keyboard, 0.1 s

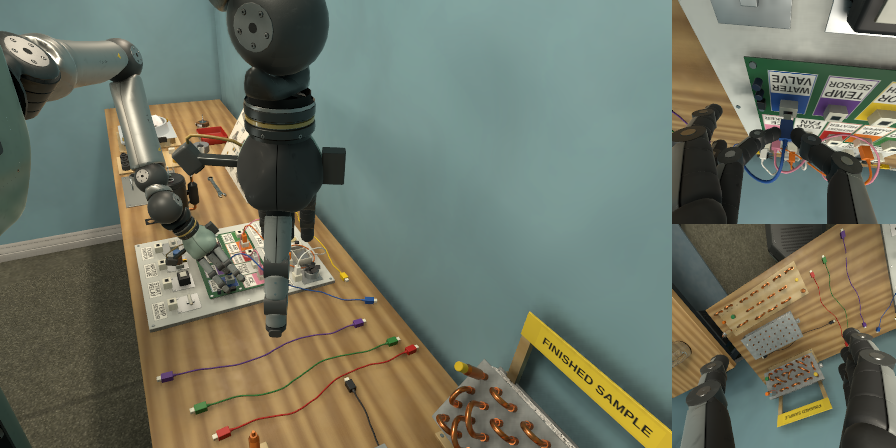R -42 285 370, 0 100 0, -2 0 100, 126, tips 0 -75 145, 23 74 147, 0 74 147, -23 74 147. L -255 734 945, 50 85 17, -41 6 91, 9, tips 0 16 144, 23 -76 146, 0 -10 146, -23 -76 146. Base. Camera 807, 3 53 85, 100 -5 0

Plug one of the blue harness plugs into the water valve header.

L> a1 f1 x9 index 0 -2 -1 ring 0 -2 0
